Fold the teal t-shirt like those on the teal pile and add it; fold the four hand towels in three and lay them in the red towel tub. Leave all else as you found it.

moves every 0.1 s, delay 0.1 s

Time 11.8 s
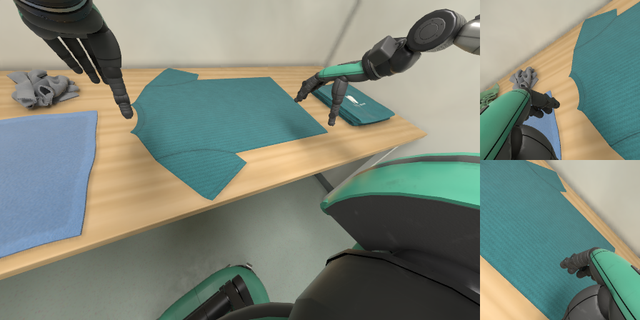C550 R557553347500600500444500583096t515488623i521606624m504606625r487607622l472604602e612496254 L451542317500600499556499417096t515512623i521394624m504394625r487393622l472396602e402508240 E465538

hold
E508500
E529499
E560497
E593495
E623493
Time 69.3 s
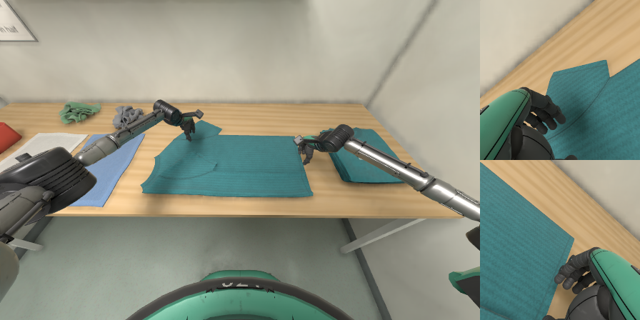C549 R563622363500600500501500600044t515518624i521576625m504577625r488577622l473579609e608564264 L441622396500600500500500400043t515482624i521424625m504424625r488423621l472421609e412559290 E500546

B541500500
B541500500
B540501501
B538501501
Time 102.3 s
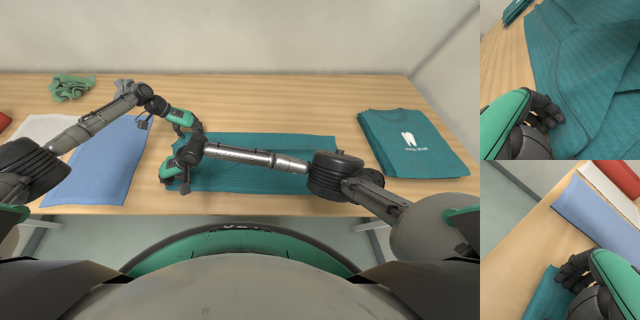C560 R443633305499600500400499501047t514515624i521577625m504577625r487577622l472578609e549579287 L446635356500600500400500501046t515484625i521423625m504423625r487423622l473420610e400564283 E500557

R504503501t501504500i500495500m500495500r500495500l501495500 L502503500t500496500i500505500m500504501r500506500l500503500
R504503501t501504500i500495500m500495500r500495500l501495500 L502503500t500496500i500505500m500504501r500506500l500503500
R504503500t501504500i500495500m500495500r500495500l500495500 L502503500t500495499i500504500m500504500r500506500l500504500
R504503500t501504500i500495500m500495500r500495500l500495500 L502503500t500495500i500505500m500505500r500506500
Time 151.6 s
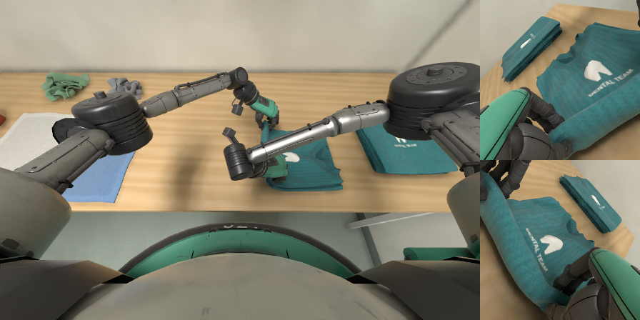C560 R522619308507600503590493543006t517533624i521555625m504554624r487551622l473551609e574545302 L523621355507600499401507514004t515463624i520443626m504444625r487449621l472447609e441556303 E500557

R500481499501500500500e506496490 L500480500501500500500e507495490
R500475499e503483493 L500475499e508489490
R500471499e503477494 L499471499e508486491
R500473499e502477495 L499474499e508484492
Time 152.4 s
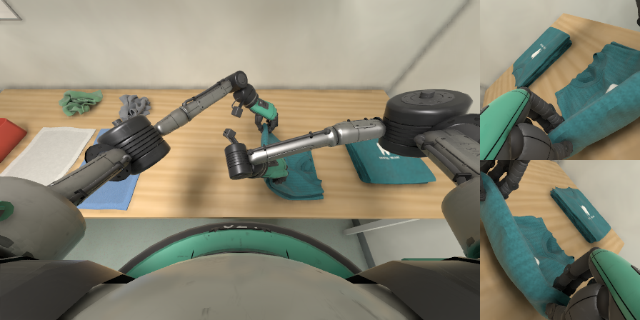C558 R522619312507600504590493543006t517533624i521555625m504554624r487551622l473551609e576552302 L523620359507600500401507514004t515463624i520443626m504444625r487449621l472447609e446565301 E500557

R499478499e500478497 L500478499e508480496
R499477499e501477498 L500477500e508480496
R500478500e500478498 L500478500e508480496
R500480500e500478498 L500480499e508481496
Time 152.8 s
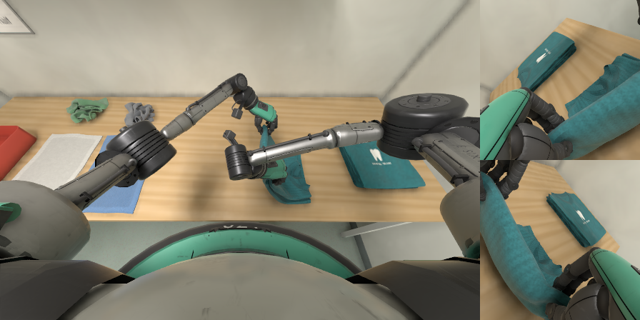C558 R522619313506600504590493543006t517533624i521555625m504554624r487551622l473551609e576552302 L523621360507600500401507514004t515463624i520443626m504444625r487449621l472447609e449567300 E500557

R500485500e499480499 L500486499e509482496
R500492500 L500492499e508491497
L500497499499500500500e505498498
Le502504500
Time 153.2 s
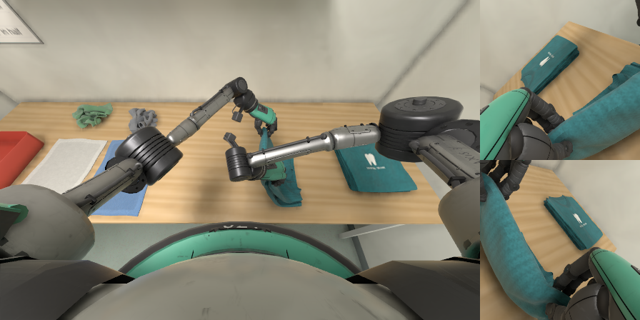C557 R522622314506600504590493543006t517533624i521555625m504554624r487551622l473551609e575552302 L523624360507600499401507514004t515463624i520443626m504444625r487449621l472447609e453568298 E500557

hold
R500497500
hold
hold
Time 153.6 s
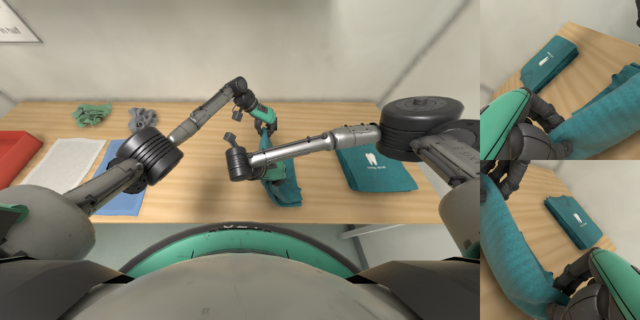C557 R522621313507600504590493543006t517533624i521555625m504554624r487551622l473551609e576552302 L523623360507600499401507514004t515463624i520443626m504444625r487449621l472447609e453568298 E500557

L500499500
hold
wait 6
R502497500499499500500 L503496500
R506494500 L507493500
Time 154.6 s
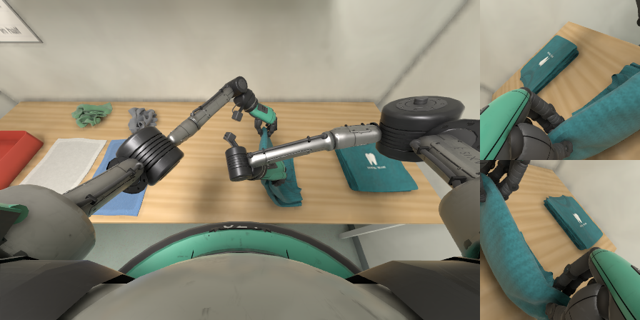C557 R522621313507600503590493543006t517533624i521555625m504554624r487551622l473551609e576552302 L523623360507600499401507514004t515463624i520443626m504444625r487449621l472447609e453567298 E500557

R512488500 L513488500501499500500e502492505
R518483501499499500500e518483498 L518484501e504486507
R523478502499498500500e521471499 L523478502500498500500e509480509
R526476502499497500500e523461498 L526476502500498500500e512478509
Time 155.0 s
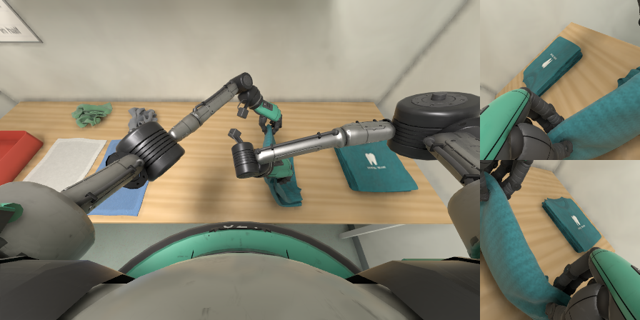C557 R527616314506600502589493545006t517533624i521555625m504554624r487551622l473551609e583545301 L529618361507600500401507513004t515463624i520443626m504444625r487449621l472447609e456562301 E500557

R528475503e524461494 L525475503501497500500e513478509
R528475504498498499500e527470489 L522475504e513477506
R528475505498498499500e529477484 L519474504500498500500e514476504
R528476505499497500500 L516476504500497500500e511479504
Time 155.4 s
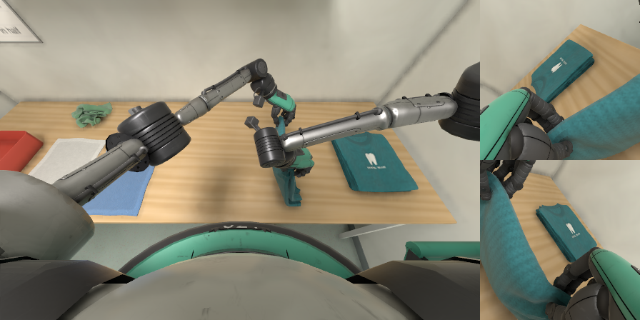C557 R538607315506600501588494547006t517533624i521555625m504554624r487551622l473551609e591533298 L538609362507600500401507510004t515463624i520443625m504444625r487449622l472447609e460555303 E500557

R528477506500494499500 L514476504501494499500e503485505
R528477506500491499500 L511477505501491499500e495488505
R527477508500488499500 L509476506500488499500e492487505
R527477510500487498500 L507478506500487499500e491486506
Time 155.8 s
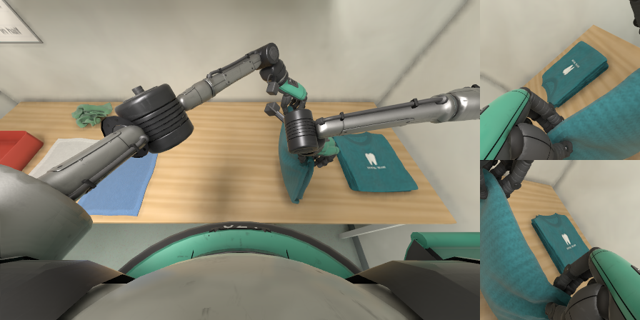C557 R549597317507600501583494555006t517534624i521555625m504554624r487551622l473551609e604526288 L544599364507600502400507502004t515463624i520443625m504444625r487449622l472447609e462547305 E500557

R527477512500487498500 L507477506501487498500e490485507
R527479513500488499500 L506478507501488498500e493484506
R526481515501487499500 L505480508500487498500e496484505
R526483517501487498500 L504482509500487499500e498485503
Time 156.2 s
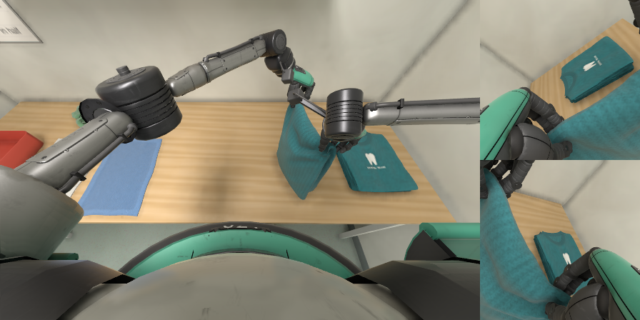C557 R562587323508600502570492571006t517534624i521555625m504554624r487551622l473551609e618522269 L548589367509600504402509481004t515463624i520443625m504444625r487449622l472447609e458539307 E500557

R524486517501487498500 L503486508501487499500e495488502
R521490517501487498500 L501490508501487498500
R518492517501486499500 L499492507501487498500
R515494517502486498500 L498494507501487498500
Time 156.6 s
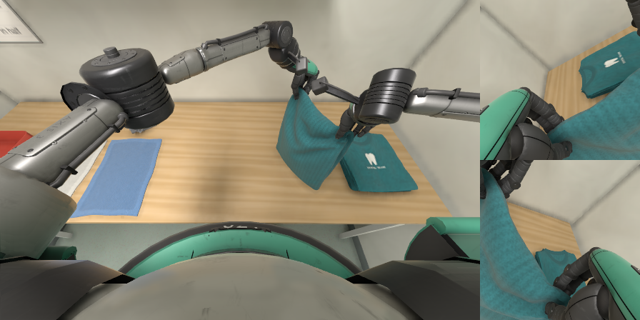C557 R571583330510599505557490581006t518534624i521555625m504554624r487551622l473551609e622524259 L549584371510599506407511465004t515463624i520443625m504444625r487449622l472447609e456536308 E500557

R515494519502487498500 L497494507502487498500
R515495520502487498500 L497495507502487498500
R514495522502487499500 L497495506502487499500
R514496523502487499500 L497495507502487499500
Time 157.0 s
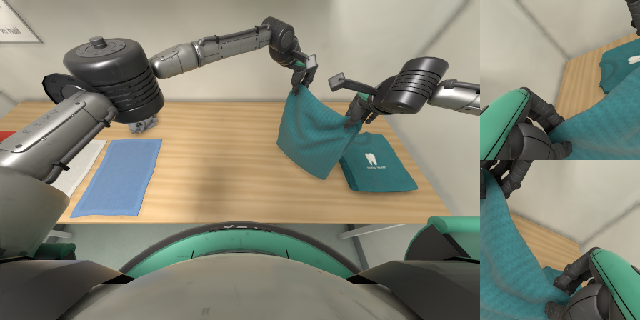C557 R577580338511599509540488591006t518534624i521555625m504554624r487551622l473551609e624526252 L548582374511599510415514449004t515463624i520443626m504444625r487449622l472447609e453533309 E500557

R513496524502487499500 L497496507501487498500
R512496524503487498500 L496496508501487498500
R511497525503487498500i499491497 L496497508502487498500
R509498525502487499500 L496498508502486498500e501501500
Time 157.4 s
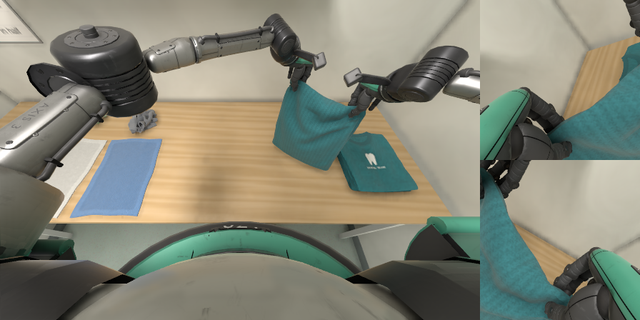C557 R583579349511598514519484597005t518534624i521555625m504554624r487551622l473551609e625527250 L546580378511598515429518432004t515463624i521443626m504444625r487449622l472447609e452530309 E500557

R508499525502487499500m500497499 L497498508502486498500e503506500
R506499525503487499500 L498498507502487499500e505506499
R506500526503487499500 L499501508502487499500e507502498
R505497528504487499500 L499497510503487499500e509498498
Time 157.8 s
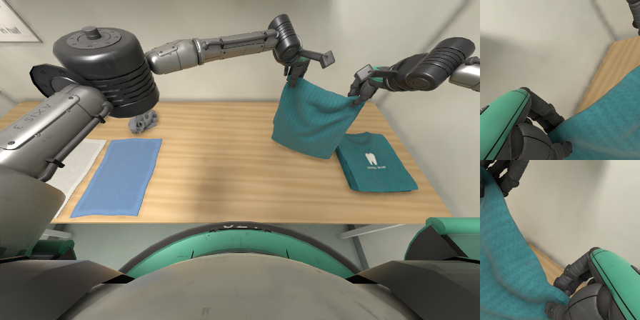C557 R586579359510598518503482598005t518534624i521555626m504554625r487551622l473551609e624526252 L545580381510598519442521422004t514463624i521443626m504444625r487449622l472447609e453532309 E500557

R505501529504488499500m500497499 L498500510504487499500e509503498
R505501529504488499500 L498501510504487499500e509509497
R504499530504487499500l500499500 L498499510504487499500
R504500530504487499500r501498499 L498500510503487499500
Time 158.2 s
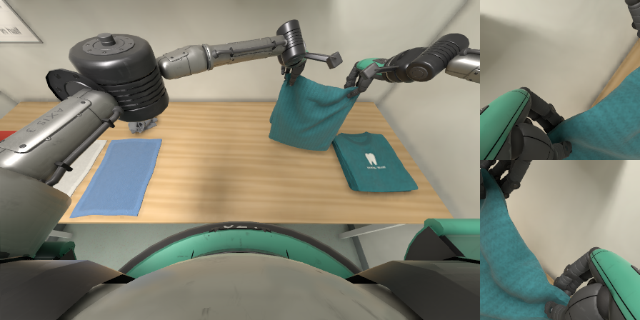C557 R589578373507597525482476596005t519534624i521555626m504554625r487550622l473551609e622524261 L544580386507596526460527412004t514463624i521443626m504444625r487449622l472447609e458534308 E500557

R504499531504487499500 L499500511504487500500
R504499531504487499500 L499500511504488500500
R503499529504489499500 L499500510503489499500
R502499525504491499500 L499500508503490499500
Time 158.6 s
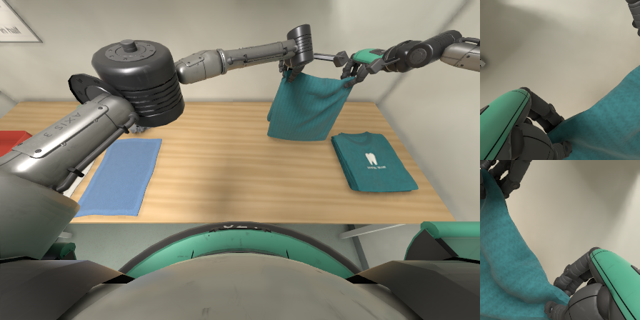C557 R590578386502595531465472589005t519534624i521555626m504554625r488550622l473550609e617524271 L544580391502595532476532408004t514463624i521443626m504444625r487449622l472447609e466534306 E500557

R500499517503493499500 L499500506502493500500
R499500510502495499500 L500499503502495500500
R500500504 L500499501
hold
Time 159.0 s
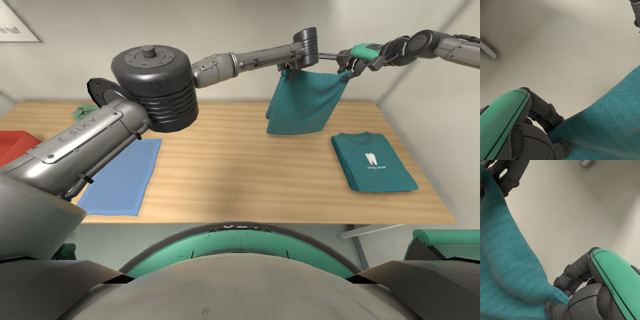C557 R590578393500594534456470585005t519534624i521555626m504554625r488550622l473550609e614526275 L544580393500594535486534407004t514463624i521443626m504444625r487449622l472447609e470535304 E500557

hold
hold
hold
hold
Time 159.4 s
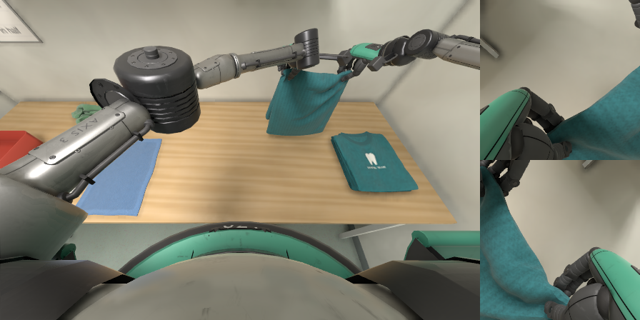C557 R590578393500594534456469585005t519534624i521555626m504554625r488550622l473550609e615526275 L544580393500594535486534407004t514463624i521443626m504444625r487449622l472447609e470535304 E500557

hold
hold
hold
hold
